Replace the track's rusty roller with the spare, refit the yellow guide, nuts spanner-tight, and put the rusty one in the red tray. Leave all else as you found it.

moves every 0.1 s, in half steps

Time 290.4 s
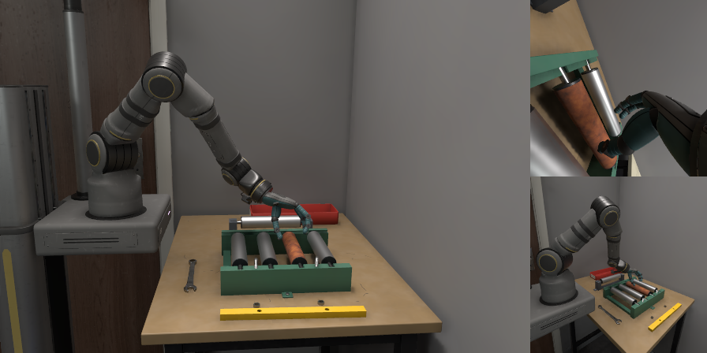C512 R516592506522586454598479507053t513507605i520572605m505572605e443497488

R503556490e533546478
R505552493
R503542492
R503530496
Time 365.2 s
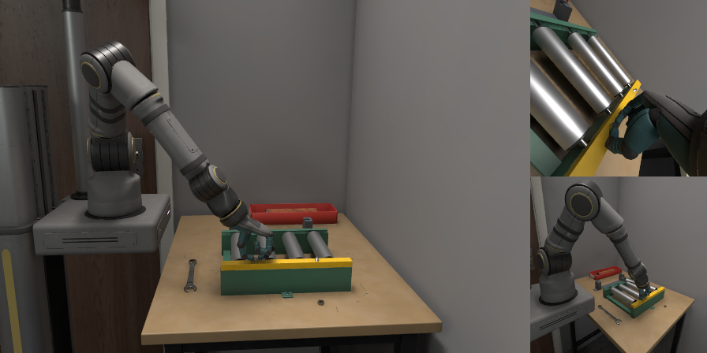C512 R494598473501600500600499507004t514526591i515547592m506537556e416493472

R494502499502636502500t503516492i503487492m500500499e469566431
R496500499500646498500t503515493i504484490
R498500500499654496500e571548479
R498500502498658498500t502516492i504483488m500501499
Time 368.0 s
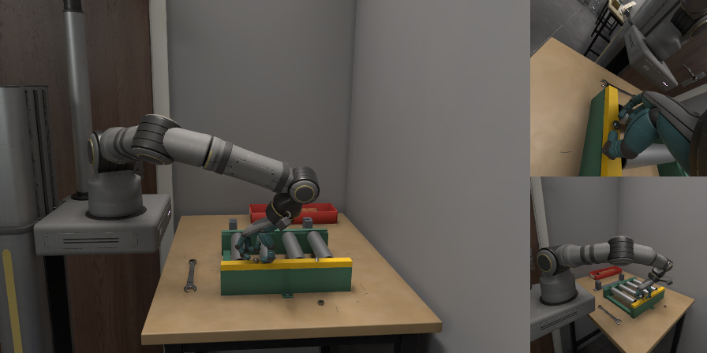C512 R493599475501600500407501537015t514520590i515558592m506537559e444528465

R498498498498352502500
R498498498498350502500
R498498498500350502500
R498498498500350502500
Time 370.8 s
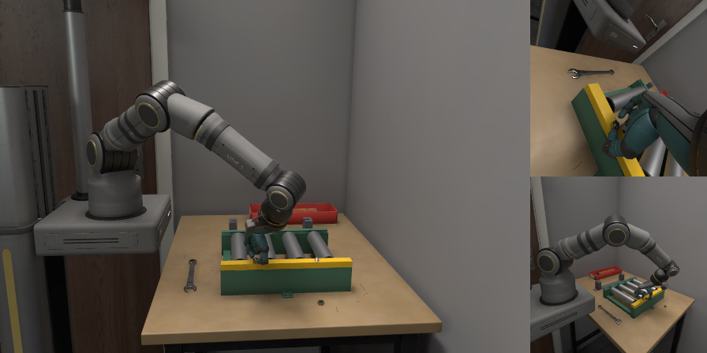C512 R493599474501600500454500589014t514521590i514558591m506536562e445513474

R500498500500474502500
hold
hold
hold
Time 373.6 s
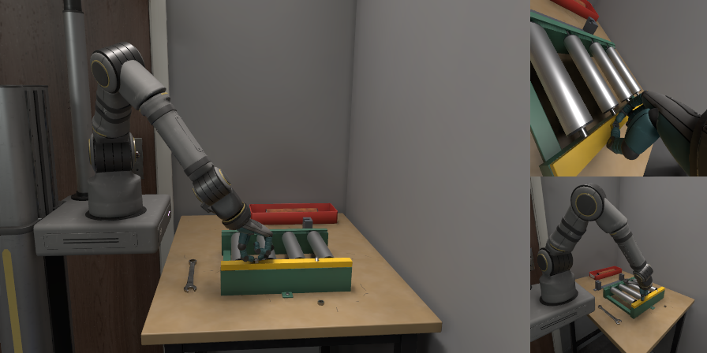C512 R494598474500600500592500539004t512526591i515549593m506536555e422493476

R500502500500498500500t501497500i500503500
Rt500494500i499507500m500500502
Rt500494501i498510499m500500504
Rt501497500i499507499m500500505
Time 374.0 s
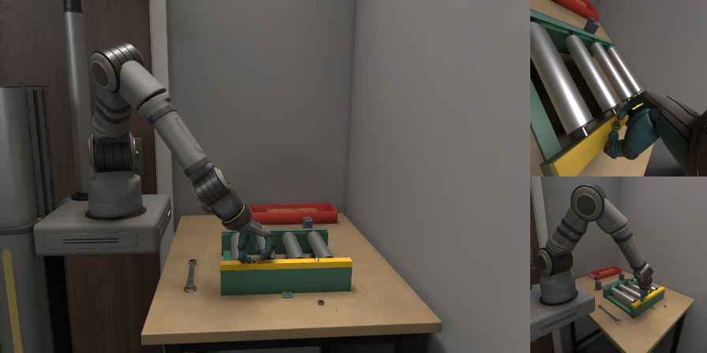C512 R494599474500600500592500540014t513520591i514557592m506536558e422493476

Rm500500504
Ri500500499m500500503
R502494498t500501500i500499500
R500484500t500501500
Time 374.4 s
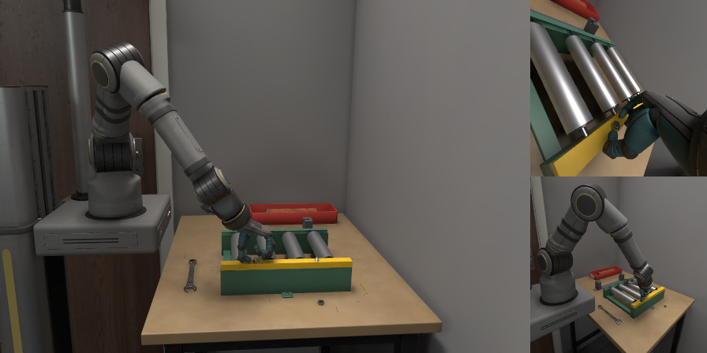C512 R494598474500600500592500540014t514521591i514558591m506536562e422493476

R501474494
R500466486500496500500
R502470468500494500500
R503478450500492500500
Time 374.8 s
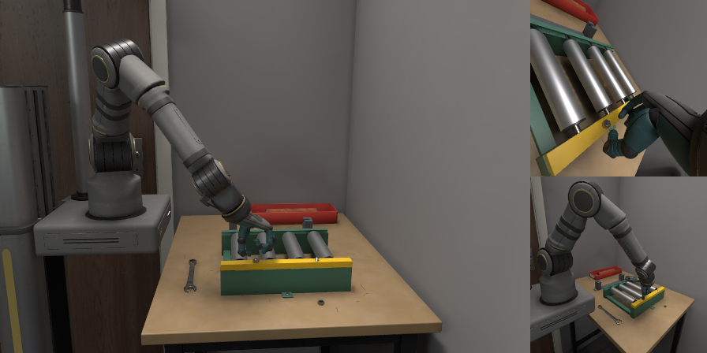C512 R494594471500600500591500542013t514521591i514558592m506536562e421491478

R502490436500490500500
R503498430500488500500
R503508432500488502500
R502520442500488502500
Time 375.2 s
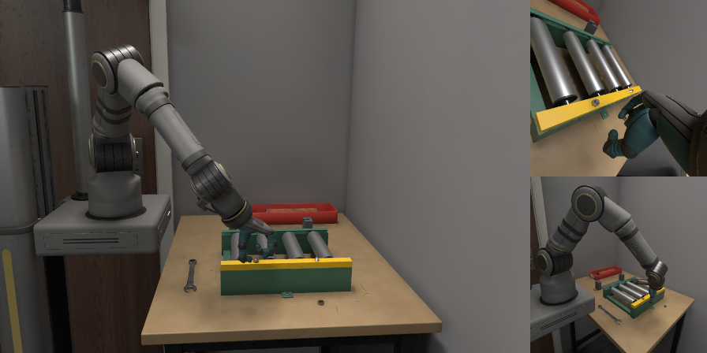C512 R494593460500600500588500547013t514521591i514558592m506536562e422493475

R502538458500490500500
R501558474500490500500
R500572486500490500500
R501580494500488500500
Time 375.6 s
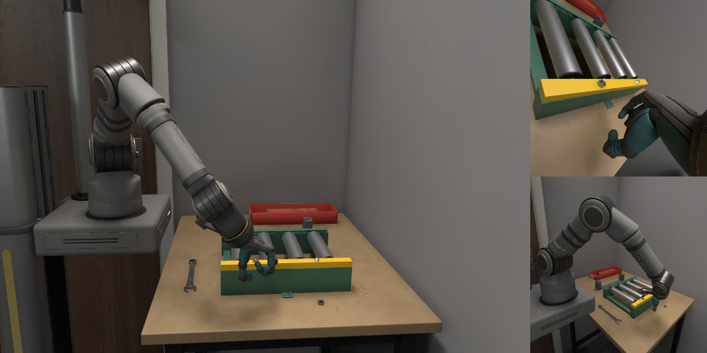C512 R494602456500600500585500552013t514521591i514558592m506536562e425500469

R500572498498488500500
R502556500
R502536500500494500500
hold
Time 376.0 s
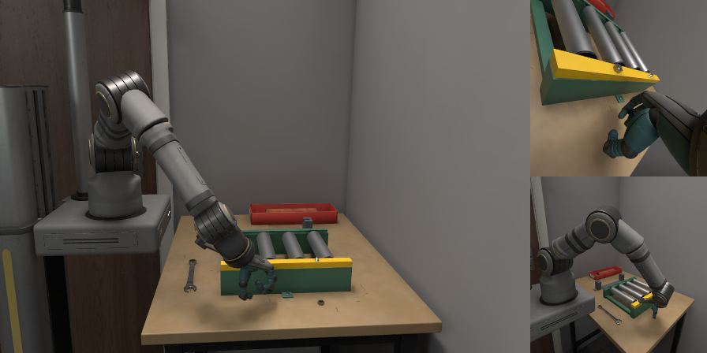C512 R494611455500600500583500556013t514521591i514558592m506536562e427507464

R500506500500498500500
hold
hold
hold
B501500500
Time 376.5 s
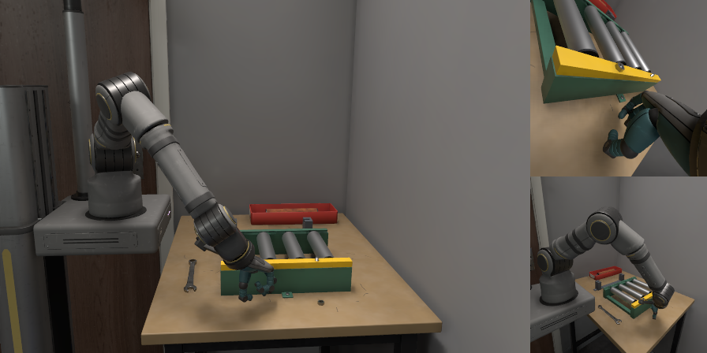C512 R494612455500600500582500557013t514521591i514558592m506536562e427508464

B509500500
B523501501
B539501501
B551501501
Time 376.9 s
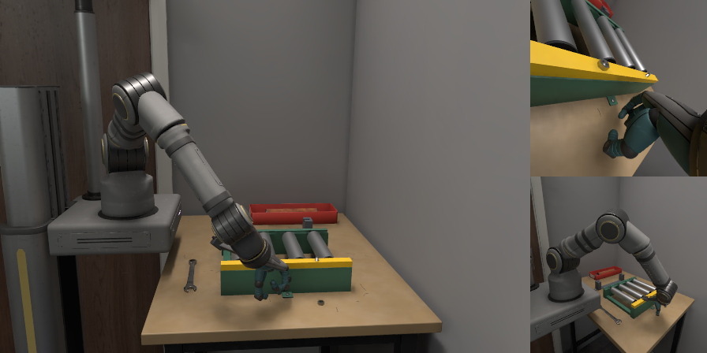C512 R505612457500600500582500557013t514521591i514558592m506536562e436508465

B556501501
B553502502
B544502502
R498498502 B530501501
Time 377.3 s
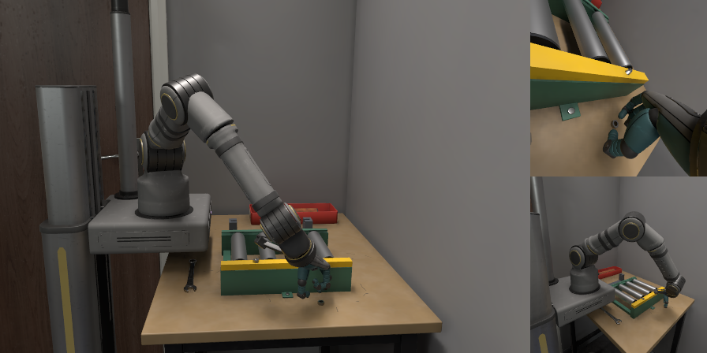C512 R526612459500600500582500557013t514521591i514558592m506536562e457508467

B514500500
hold
hold
hold
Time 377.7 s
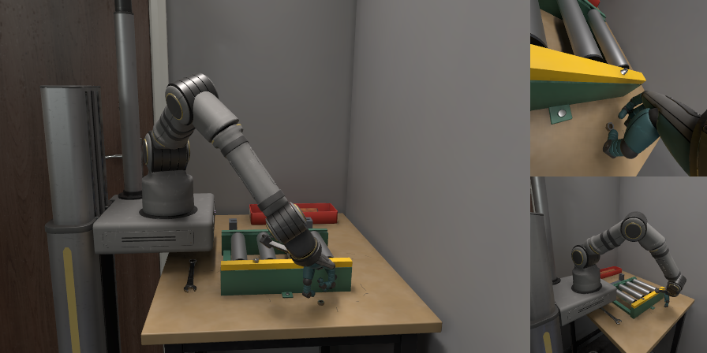C512 R527612460500600500582500557013t514521591i514558592m506536562e461508468

hold
hold
hold
R502502500500506500500
R504508501500512500500
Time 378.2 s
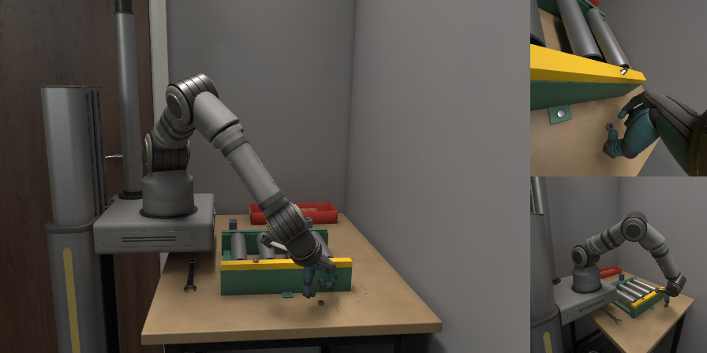C512 R528612460500600500583500556013t514521591i514558592m506536562e461508468

R508516501500522500500
R510522501500530500500
R508526501500528500500
R506526501500520500500
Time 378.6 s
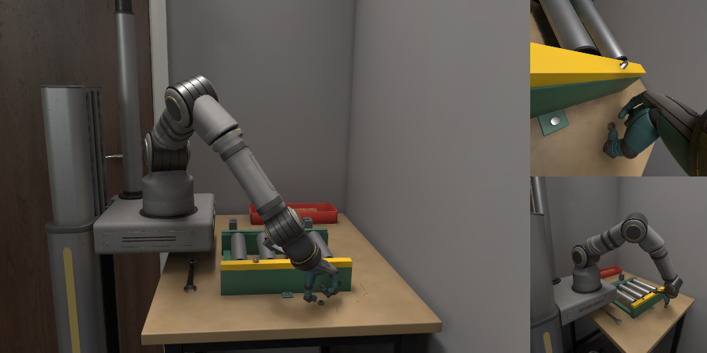C512 R529615460500600500590500544013t514521591i514558592m506536562e460509467

R502520500500512500500
R502514500
hold
R502504500
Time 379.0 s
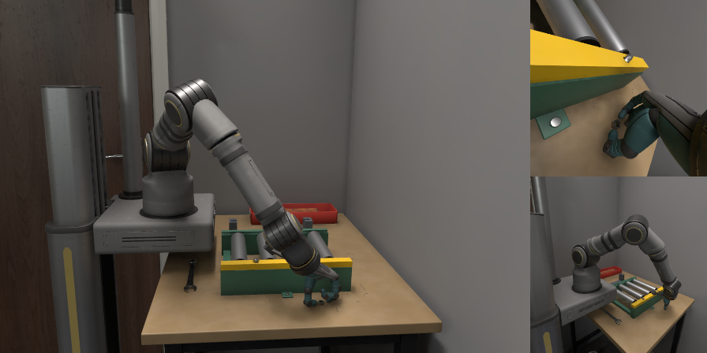C512 R529618460500600500591500541013t514521591i514558592m506536562e460511466

hold
Rt500502500i500497500
Rt501504500i501495500
hold
Rt501503500i501495500
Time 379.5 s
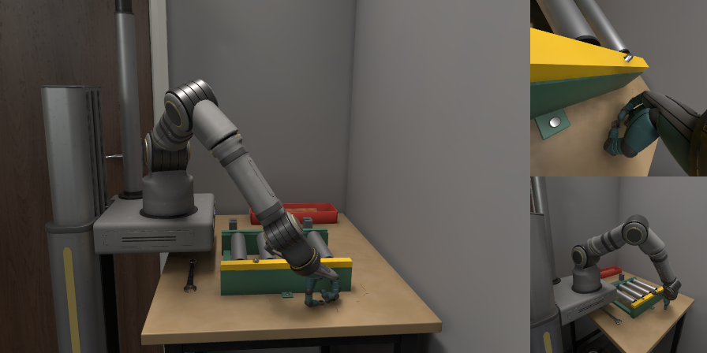C512 R529618460500600500591500541009t514523591i515555592m506536562e460511466

Rt500502500i500495500
Rt500502500i500495500
Rt500502500i501495500
Rt500499500i500499500
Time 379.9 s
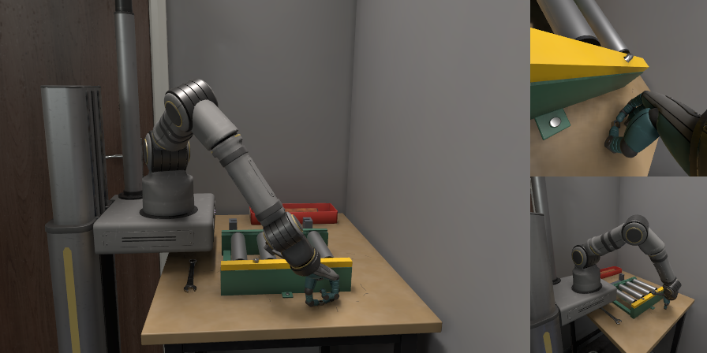C512 R529618460500600500591500541004t515526591i515549592m506536562e460511466

Rt500501499i500499499
Rt500504498i500497498m500500498
Rm500500497
Rt501505498i501495498
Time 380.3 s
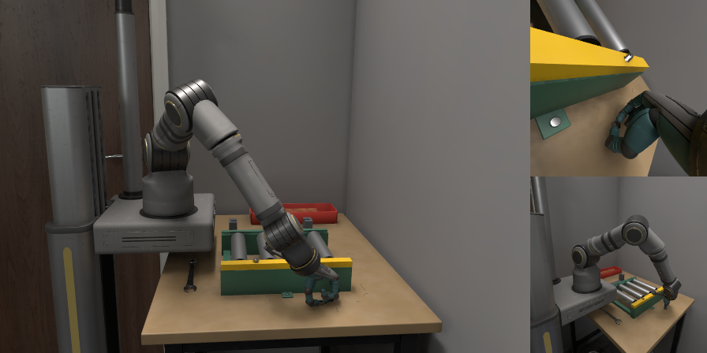C512 R529618460500600500591500541003t515526590i515549591m506536560e460511466

Rm500500497
Rm500500497
hold
Rm500500497
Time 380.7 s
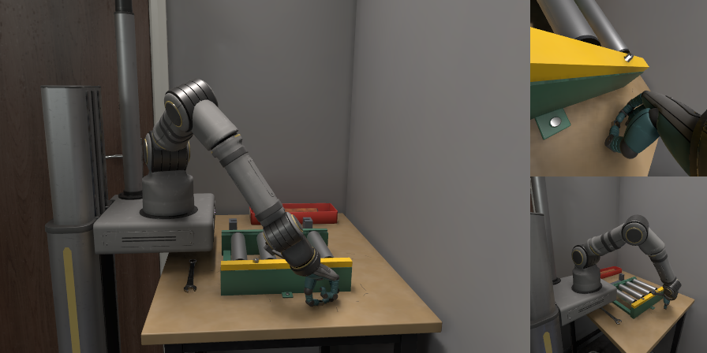C512 R529618460500600500591500541003t515527590i515548591m506536556e460511466

hold
R500498500
R500494500t500504498m500501498
R500488500
R500480500500498500500
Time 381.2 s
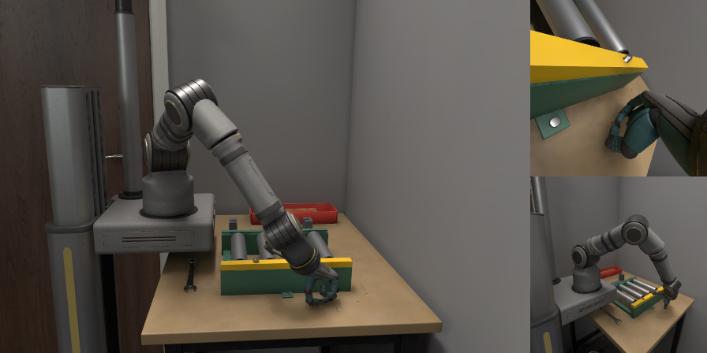C512 R529617460500600500591500541003t515527590i516548591m506537554e460510466

R500462500500484500500
R502438500500460500500
R502416502500438500500
R500402500500424500500
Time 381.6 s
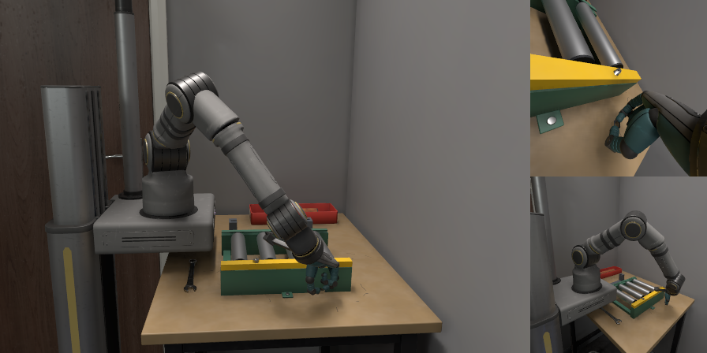C512 R529609460501600500583499555004t515526590i516548591m506537553e461507469

R499406508500420502500
R498420518500418502500
R499444536500418502500
R498468556500416500500
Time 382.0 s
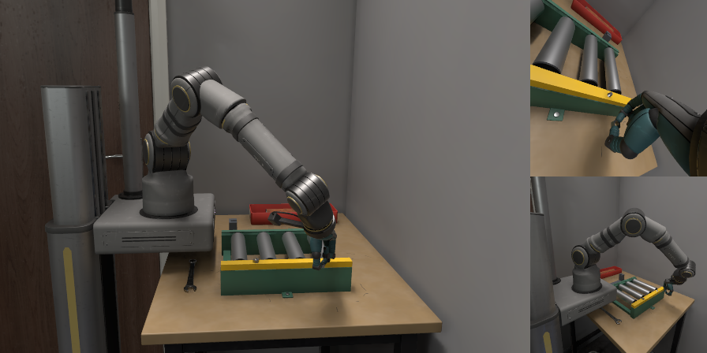C512 R529596462500600500551500586004t515526590i516548591m506537553e463504472

R500486573500416500500
R499496583500418500500
R500504573500430502500
R499512552502452502500
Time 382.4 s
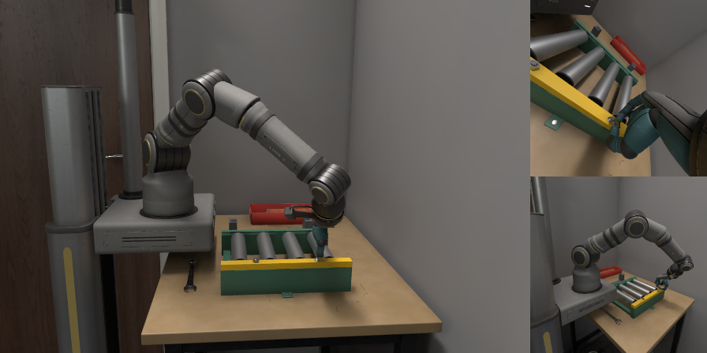C512 R529594472501600500514500599004t515526590i516548591m506537553e469506474

R498514528502474502500
hold
R499504504500496500500
hold
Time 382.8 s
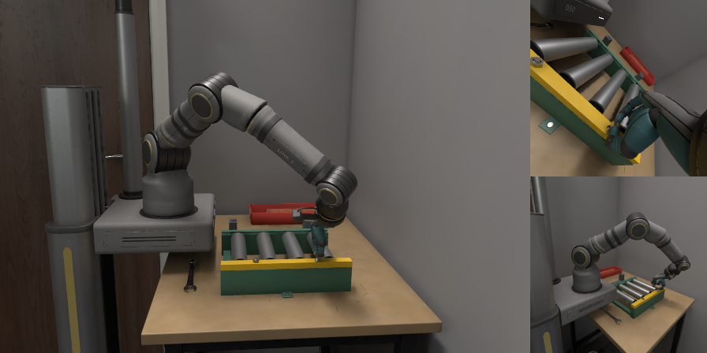C512 R529596477500600500497500600004t515526590i516548591m506537553e471507475

R502500500
hold
Rt501505498i501494497m500501499
R500502498
R501506496t500506498i501493497
